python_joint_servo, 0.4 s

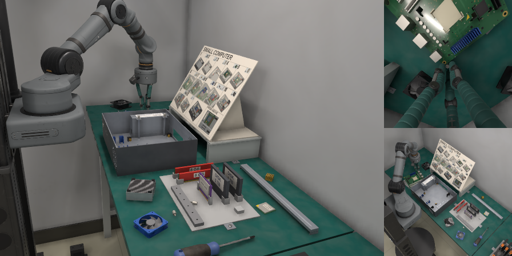R joints -72 37 46 89 -13 52 -59, 455 393 31, 0 1 -100, -98 17 0, 12. Torso joints 717. Base. Camera 104 -1002 491, 37 86 -35, 93 -37 5
arm.servo_j([-1.248, 0.640, 0.810, 1.548, -0.228, 0.909, -1.036])
arm.gripper.move(0.012)
torso.move(0.717)
base.move(0.000, 0.000, 0.000)

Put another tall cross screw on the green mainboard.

arm.servo_j([-1.242, 0.631, 0.817, 1.532, -0.231, 0.921, -1.036])
arm.gripper.move(0.009)
